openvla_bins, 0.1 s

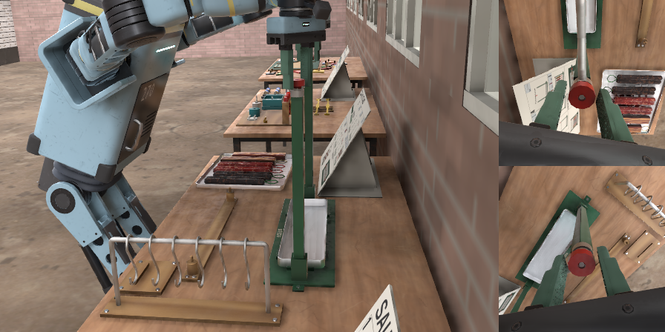R 91 -162 1044, 4 96 29, -76 22 -61, 37. L 159 -296 1473, 4 95 29, -92 -8 38, 37. Base. Camera 576, -4 -96 -29

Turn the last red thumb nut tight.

129 128 128 127 90 116 86 128 128 128 127 91 117 86 128 128 128
